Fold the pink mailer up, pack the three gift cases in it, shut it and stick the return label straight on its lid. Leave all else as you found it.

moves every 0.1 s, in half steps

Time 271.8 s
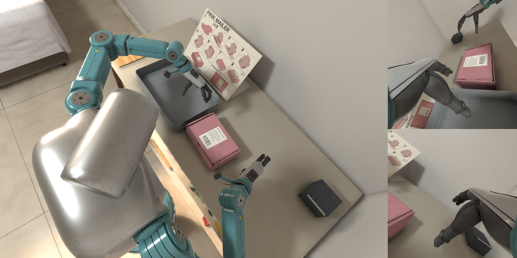C563 R579703308534584543568446550096t515488623i521606624m504607625e544696204 L520698388503598481406509533096t516512623i521397625m504394625e425657414

hold
hold
hold
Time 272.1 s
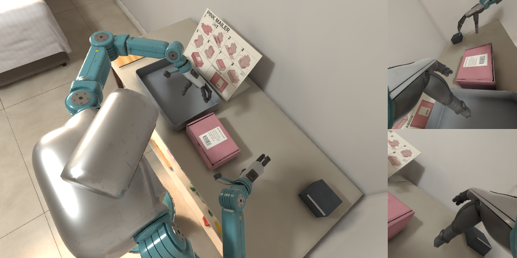C563 R579703308534584543568447550096t515488623i521606624m504607625e544696204 L520698388503598481406509533096t516512623i521397625m504394625e425657414

done
